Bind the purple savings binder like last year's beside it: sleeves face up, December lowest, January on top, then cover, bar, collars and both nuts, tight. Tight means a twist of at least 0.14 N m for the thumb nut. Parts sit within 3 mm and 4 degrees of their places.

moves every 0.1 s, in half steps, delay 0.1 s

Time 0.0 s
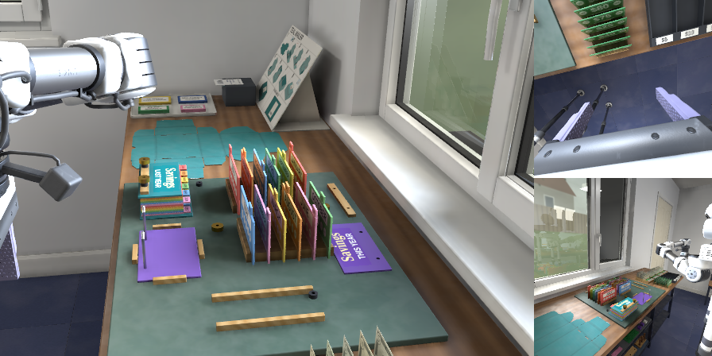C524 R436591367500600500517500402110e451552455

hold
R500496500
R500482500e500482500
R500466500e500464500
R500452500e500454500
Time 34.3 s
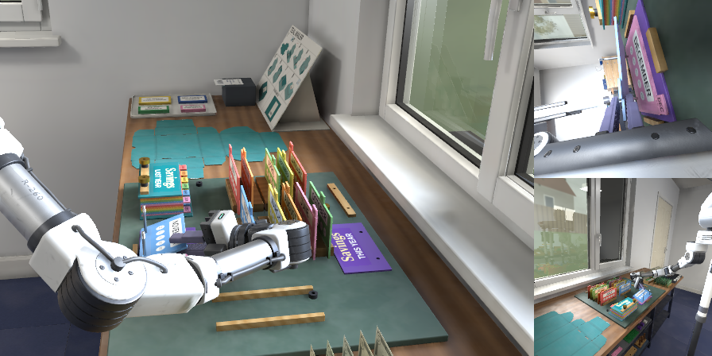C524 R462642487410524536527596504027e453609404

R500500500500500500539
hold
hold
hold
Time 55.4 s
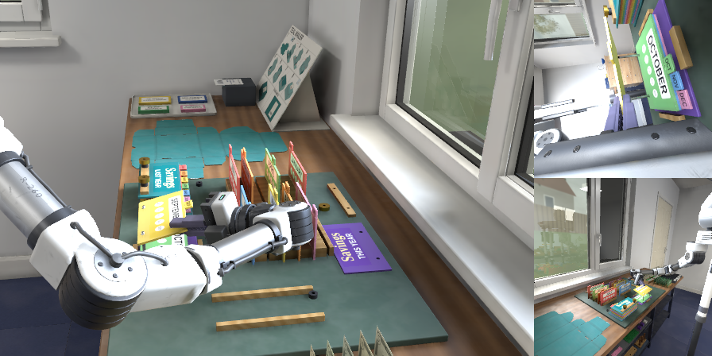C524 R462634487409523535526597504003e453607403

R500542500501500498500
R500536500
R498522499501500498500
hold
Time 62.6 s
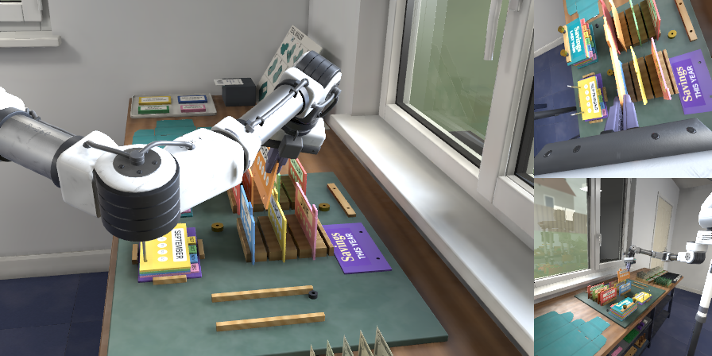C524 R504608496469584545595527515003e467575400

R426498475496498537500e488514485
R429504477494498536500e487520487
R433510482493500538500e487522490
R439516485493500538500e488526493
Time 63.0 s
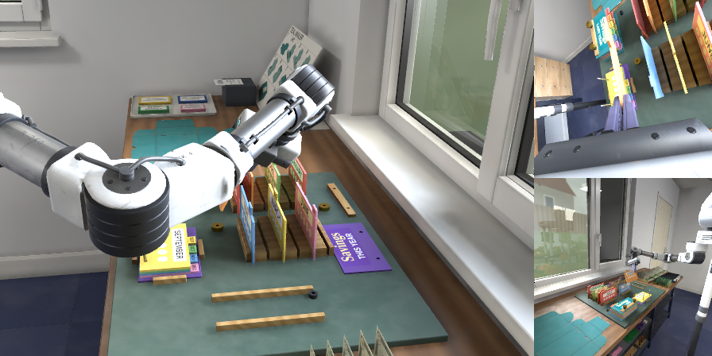C524 R488608491447574541584552514003e464579397

R445520487496500537500e488532497
R449524492496500537500e488534500
R450530493494500536500
R452532494492500535500
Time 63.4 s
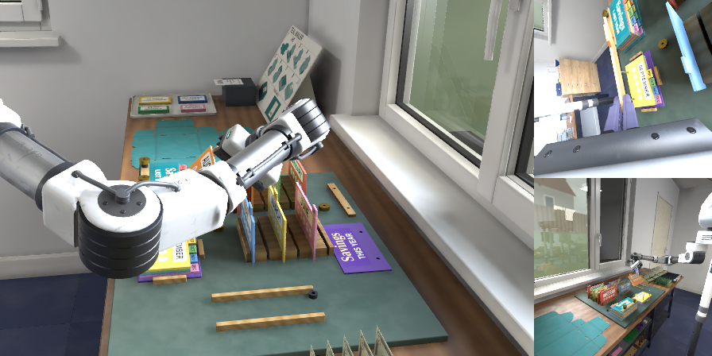C524 R476614489428558539566574511003e461586396

R454530495494500536500
R455530493494500536500
R457530494494500536500
R463532496495500535500e487534509
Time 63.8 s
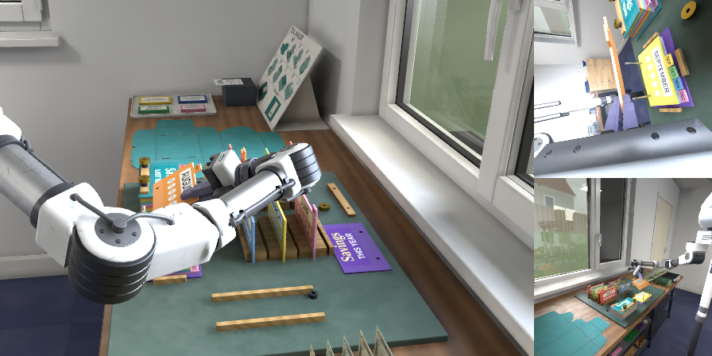C524 R466620487415538537543590507003e457596397

R471536498496500528500
R485536498496500521500
R496532500498500515500
R500520500
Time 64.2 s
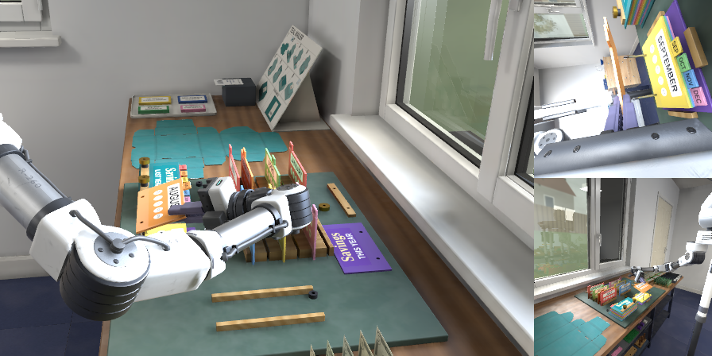C524 R462628487410523536527596504003e455602400

R500508500499500502500
hold
hold
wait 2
R503504499500498500500
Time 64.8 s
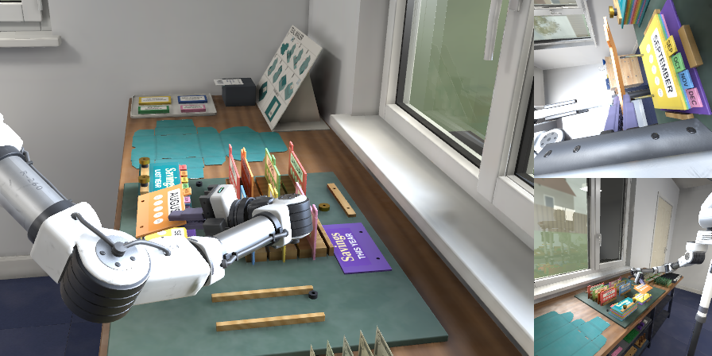C524 R462629487410523536526597504003e455602400

R503508499
R503510499
R501510498
R500508500
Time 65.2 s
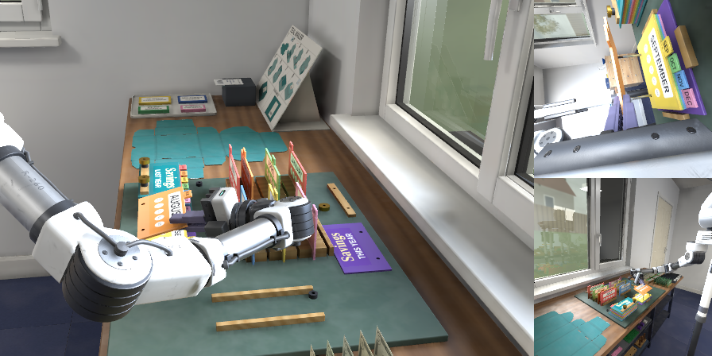C524 R463631487409523535526597504003e455603401

R500508500
R500508500
R500506500
hold
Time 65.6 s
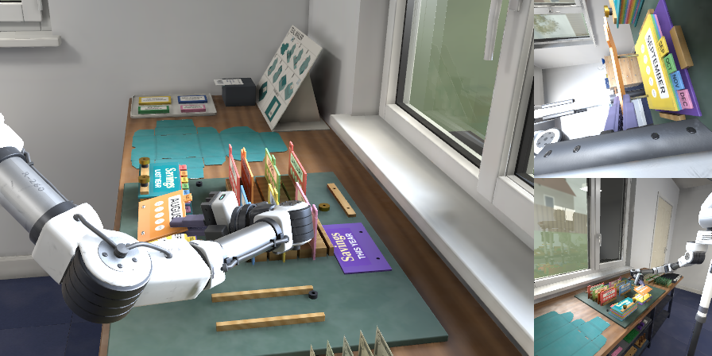C524 R462633487409523535526597504003e455603401

hold
R500500500
hold
R500510500
R500530500501500498500e501504506
R500542500
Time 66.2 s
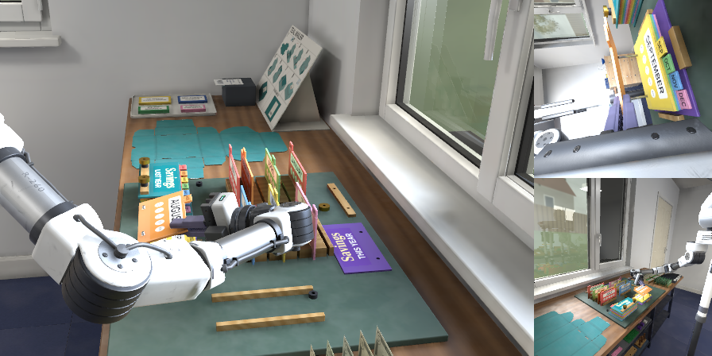C524 R462634487409523535526596504003e455604402

R500540500501500498500
R500528500
R499512502
R500504500
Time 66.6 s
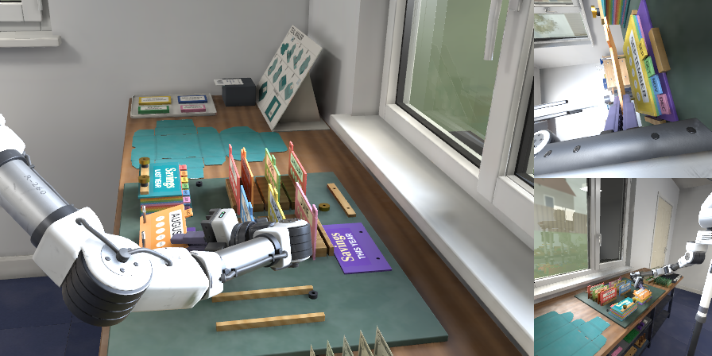C524 R463642487410523536527596505003e455606404

hold
hold
R500498500500500500538
hold
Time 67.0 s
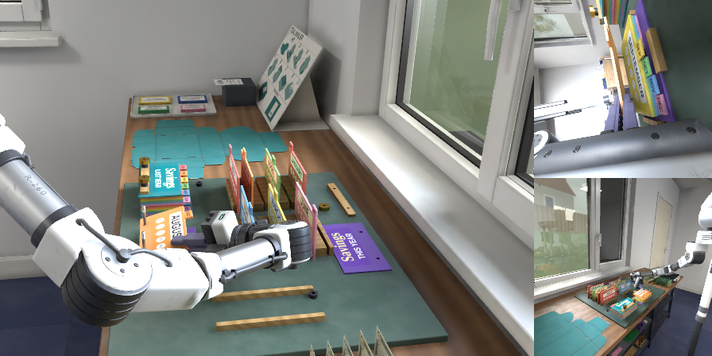C524 R462642487410524535527596505003e455606404

R500500500
hold
hold
hold
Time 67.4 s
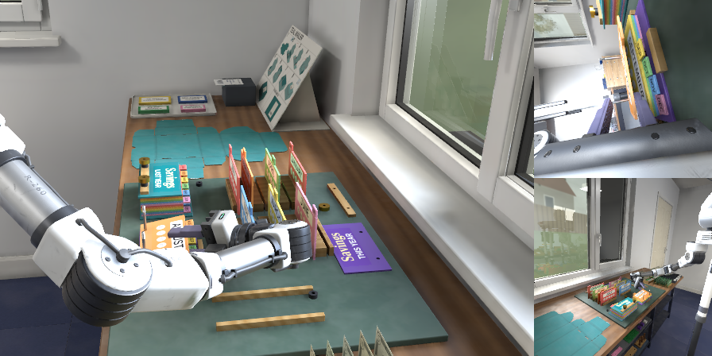C524 R462642487410524535527596505041e454606404

R512496496
R531492489
R545484485500500496497
R551476487501500487500e524466503
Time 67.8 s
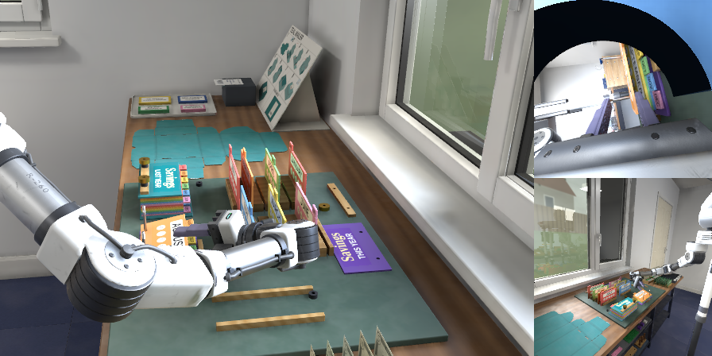C524 R468640485410525536528596505041e457604405

R543470496505500477500e522462495
R528464508506500468493
R518464516505500465488
R515462517506500464500
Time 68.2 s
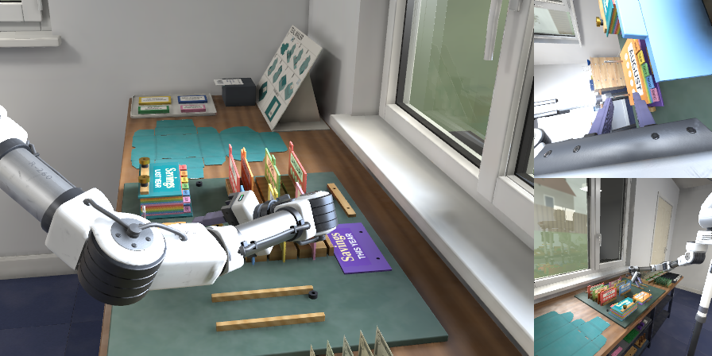C524 R475633486417542536548587508029e460596402

R515464517508500465495
R517464515506500464500e504466479
R516464520506502464496e506464483
R517464525506502464500e506468487
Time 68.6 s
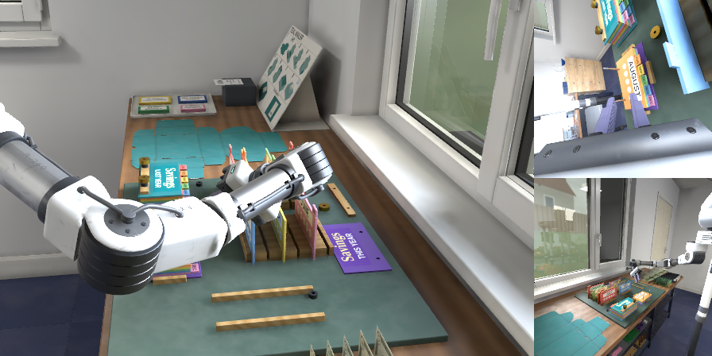C524 R479625490432562539570570512020e461589398

R519472538508500465500e510474499
R517482556508500465500
R516492576505500465500
R515504592506500468500
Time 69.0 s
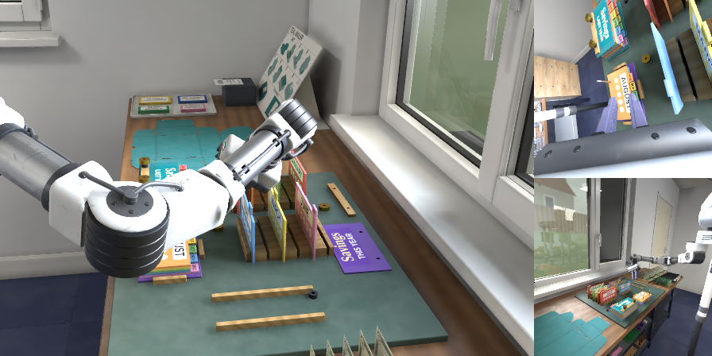C524 R483620501450576542586548515020e465585401

R514510603506500468497e533488553
R514512606506502468500e532484558
R514512606506502468500e531486564
R514512606507500469500e528488569
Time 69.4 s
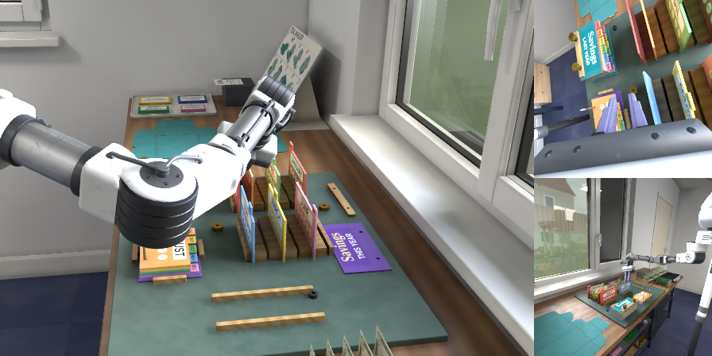C524 R486622524469584545595526517020e472582414

R514512603506500471500e525488570
R514512598505502473500e522486570
R512510583504502474500
R510508560503502480500
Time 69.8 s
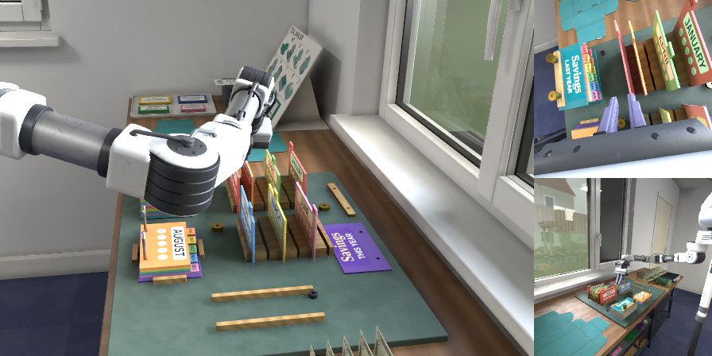C524 R489624545487586549598505518017e476579429

R507504535502500489500
hold
hold
hold
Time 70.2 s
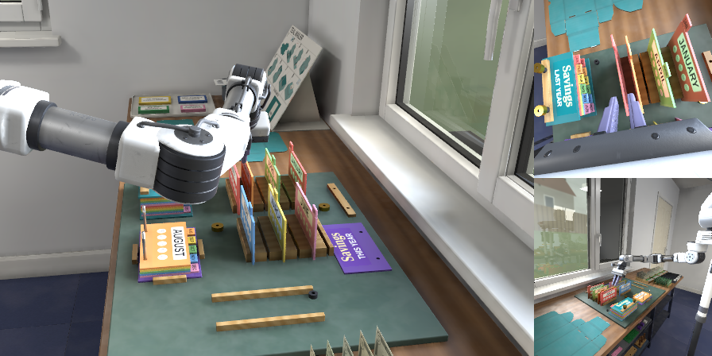C524 R490625550491587549598500518017e477579433

R500502500
hold
hold
hold
R500516500
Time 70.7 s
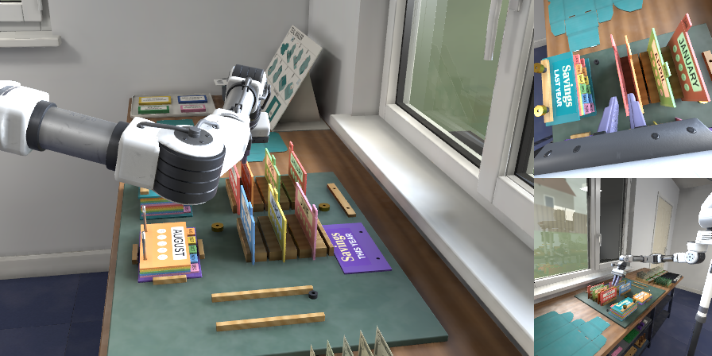C524 R490625550491587549598500518017e477579433

R500534500500502500500
R500548500499502497500
R499550502
R499542502e495518504
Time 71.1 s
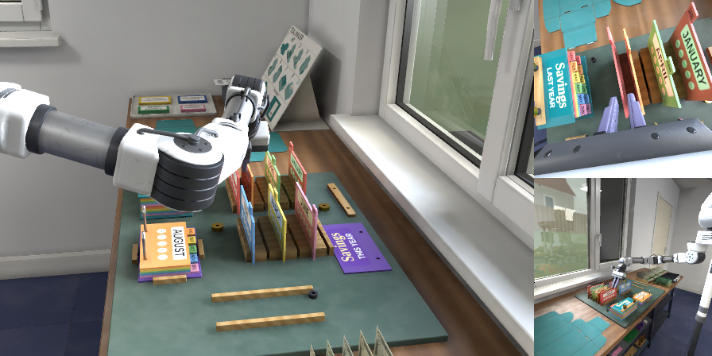C524 R490633550492587549599499517017e476584433

R500530500e497508501
R501516498
hold
hold
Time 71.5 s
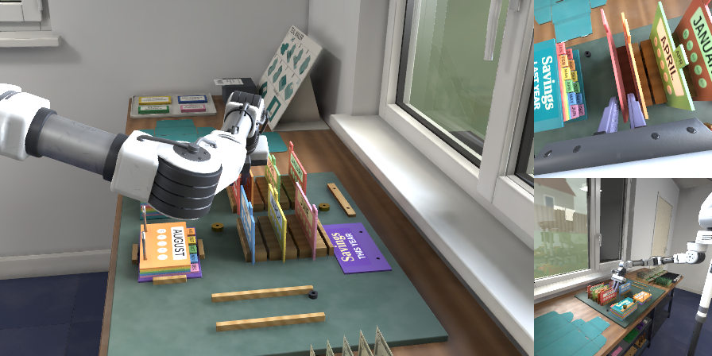C524 R490638550493587549599499517017e475585433

R500500500500500500483
hold
hold
hold
hold
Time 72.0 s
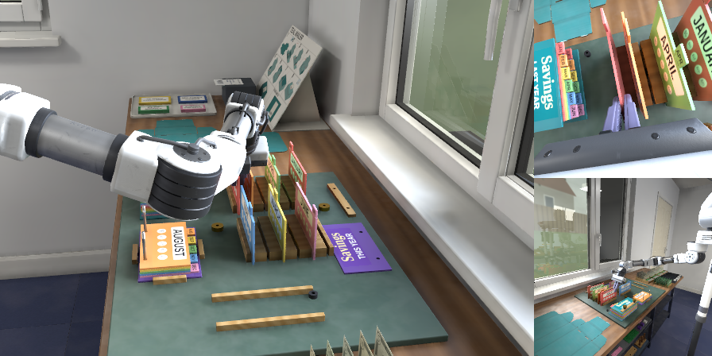C524 R490638550493587549599499517003e475585433

hold
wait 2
R500478500
R500452500
R500426500
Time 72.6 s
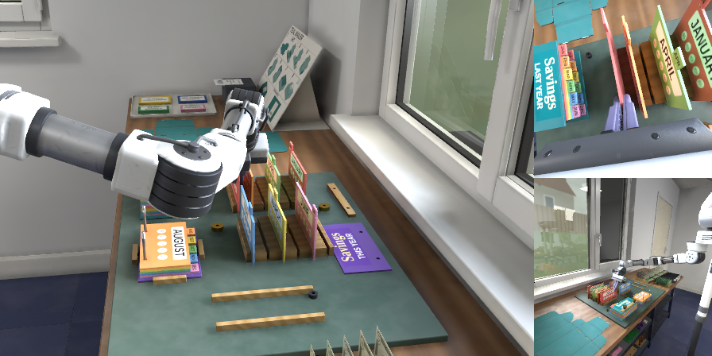C524 R490633550493587549599499517003e476583433

R499412497e511456497
R498414477499500509500e508456484
R495424452497500520500e501470465
R492448426496500526500e493492451
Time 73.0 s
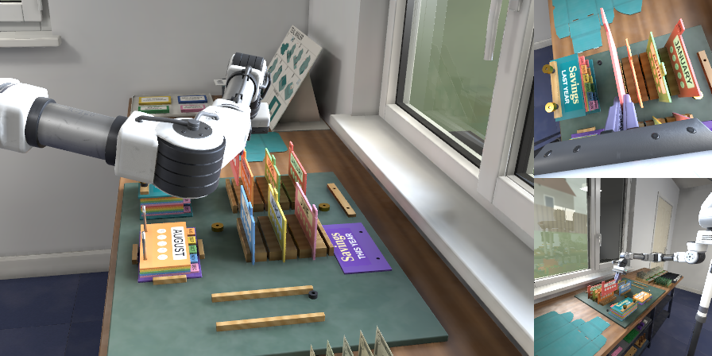C524 R489615545487587548598506516003e477575429

R488472410494500532500e486506439
R488484403494500536500e482514439
R488484403494498536500e479514442
R487486404494498536500e477518446
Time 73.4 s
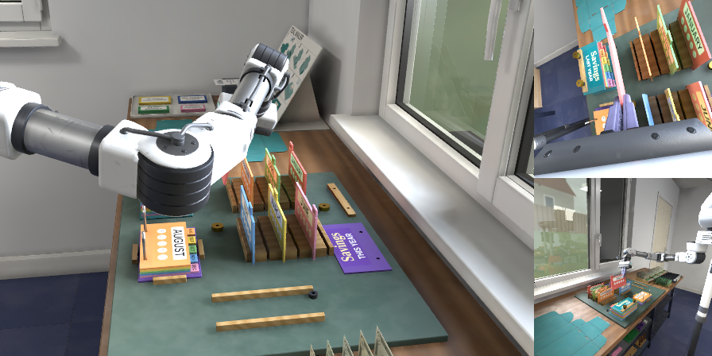C524 R487610524466583545594530516003e474577416

R483488409494500536500e478518453
R480496419494500536500e477518457
R476504429494500536500
R471514441494500536500
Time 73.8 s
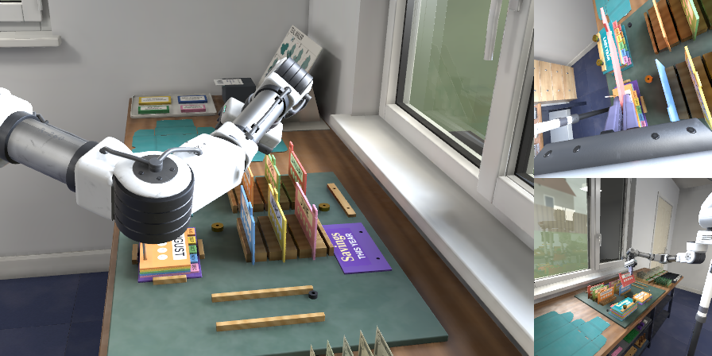C524 R482609507445572542583555514003e469581406

R467522451494498536500
R463528458494498536500
R460528463494500536500
R460530466494500536500e478534486
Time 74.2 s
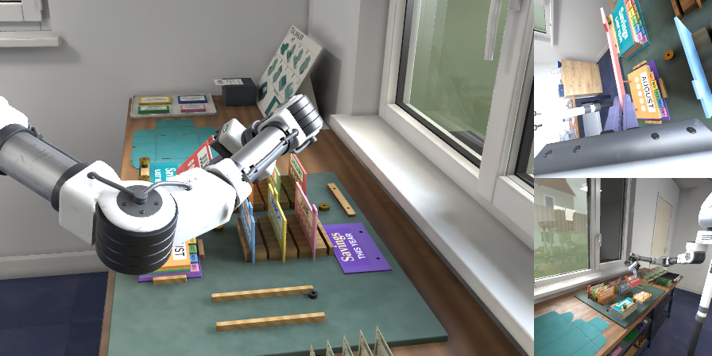C524 R474614497427557539565576511003e463589402

R460530466493500533500e476532485
R462530467493500533500e473536486
R461530468495500535500e472536487
R468534473494500532500
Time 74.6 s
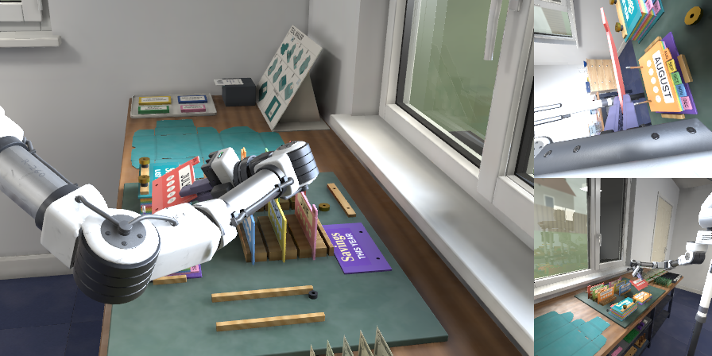C524 R465621490415537537542590507003e458597399

R478536479495500527500
R489534488496498521500
R498532496498500515500
R500520500
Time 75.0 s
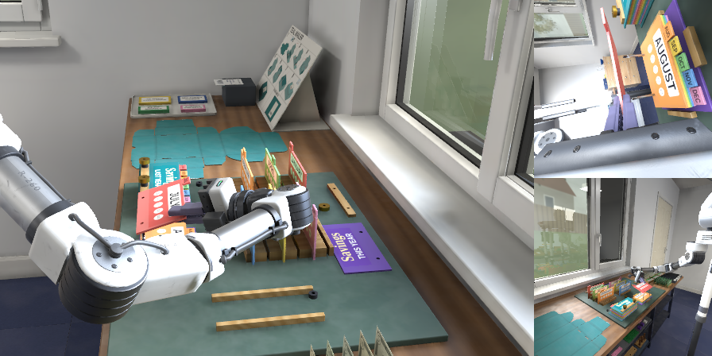C524 R462628487410523536526596504003e454603400

hold
hold
hold
hold
R500502500500498500500
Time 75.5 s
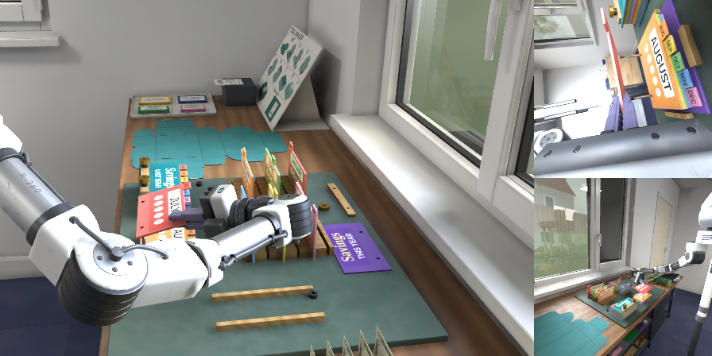C524 R462629487410523536526596504003e454604400

R502506501
R502508501
R502510501
R500512500
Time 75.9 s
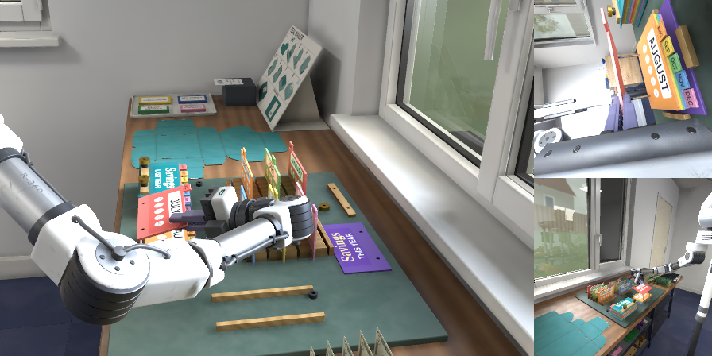C524 R463631487409523535526596504003e455604401

R500512500
R500508500
hold
hold
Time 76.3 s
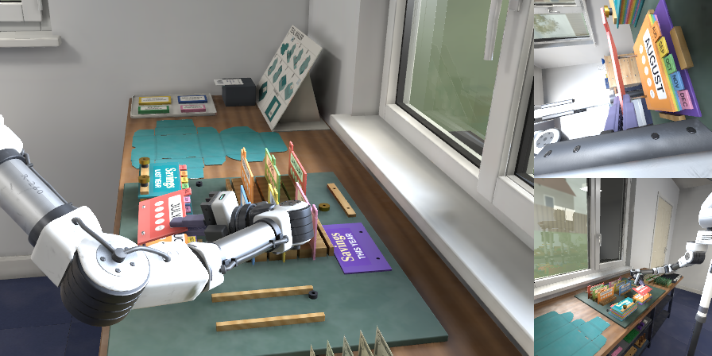C524 R462633487409523535526596504003e454605402

R500500500
hold
R500510500
R500530500e500506507
R499540502e501508510
R500540500501500498500
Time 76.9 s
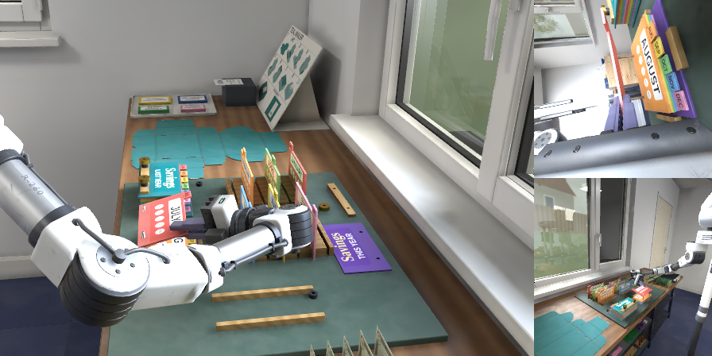C524 R462637487409523535526596504003e454606403

R500530500
hold
hold
R500500500
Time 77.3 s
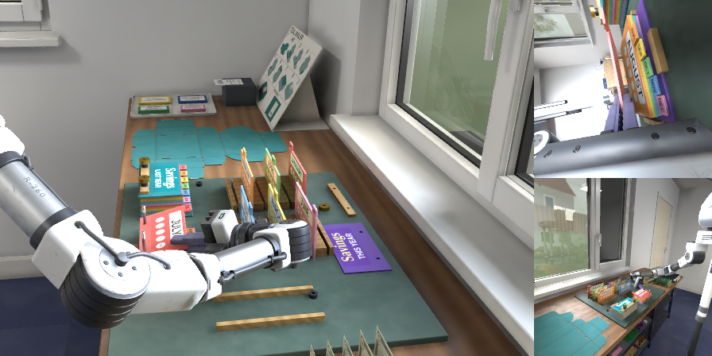C524 R462642487409523535527596505003e454607404

hold
R500500500500500500530
hold
hold
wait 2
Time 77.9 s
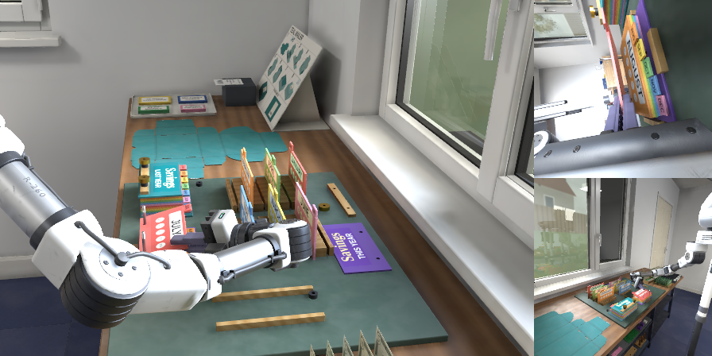C524 R462642487409524535527596505013e454607404

hold
hold
hold
R512496496
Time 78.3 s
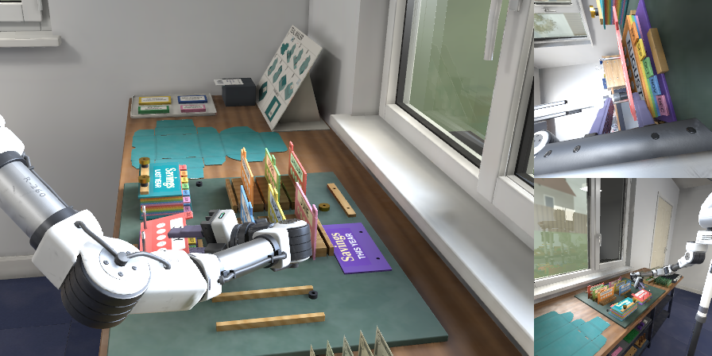C524 R462642487409524535527596505033e454607404

R532492487
R547484485500500496497
R551476490503500488500
R542468498505500477500e522462495
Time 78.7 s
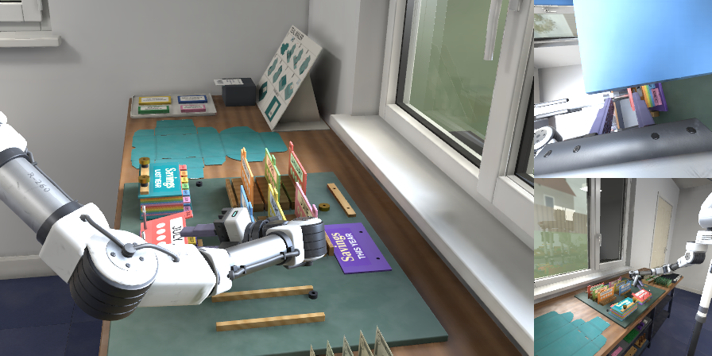C524 R471638484411527535531595505033e457604406

R528464508506500468495
R519462514506500464500
R515462517507500462497
R515464517507500462493
